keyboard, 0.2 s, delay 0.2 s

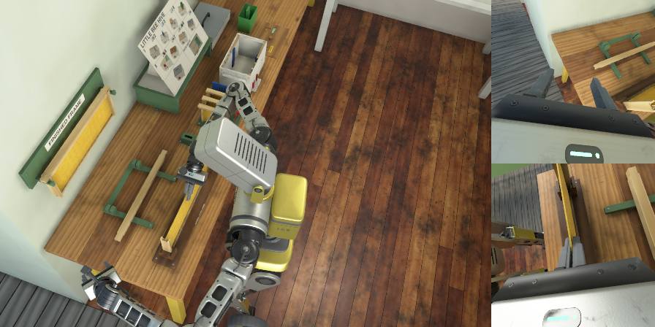R -138 1645 858, -21 75 -62, -94 0 33, 2. L -420 1542 508, -44 67 59, 80 0 60, 70. Base. Camera 1781, 5 85 53, 100 -6 0

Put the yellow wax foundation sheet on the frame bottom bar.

R> r2
